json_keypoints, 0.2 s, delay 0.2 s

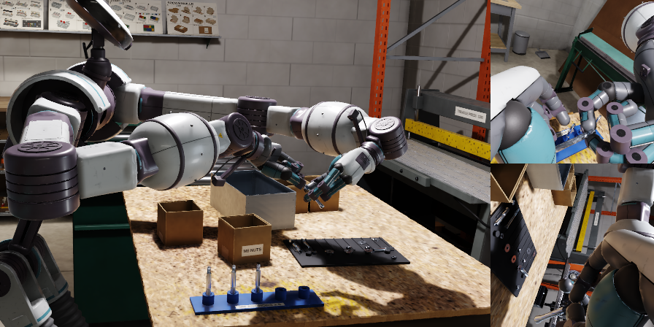R 643 -241 247, 86 -3 -51, 5 100 4, 0, tips 24 46 133, 27 68 135, 9 55 79. L 651 -245 225, -78 9 -62, 11 99 0, 40, tips 21 -17 146, 22 -100 148, 9 -55 93. Base. Camera 481 -1726 615, 1 98 -21, 100 0 4
{"right": {"points": [539.5, -238.1, 307.4, 642.5, -251.3, 246.3, 643.5, -231.3, 247.1], "thumb": [23.8, 46.0, 132.6], "index": [27.4, 68.0, 135.2], "middle": [8.8, 55.1, 78.7]}, "left": {"points": [744.7, -255.0, 299.9, 654.3, -214.9, 225.6, 648.0, -274.7, 225.4], "thumb": [20.7, -17.0, 146.4], "index": [21.6, -100.4, 147.9], "middle": [8.7, -54.6, 93.0]}, "base": [0.0, 0.0, 0.000]}

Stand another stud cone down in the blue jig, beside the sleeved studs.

{"right": {"points": [538.8, -238.1, 307.4, 641.7, -251.3, 246.3, 642.8, -231.3, 247.1], "thumb": [25.0, 52.9, 129.3], "index": [28.4, 61.3, 131.8], "middle": [8.8, 54.7, 78.9]}, "left": {"points": [757.4, -256.3, 310.6, 667.7, -215.2, 235.8, 661.0, -276.2, 235.4], "thumb": [21.0, -15.5, 146.5], "index": [21.5, -100.3, 148.0], "middle": [8.8, -54.7, 92.8]}}
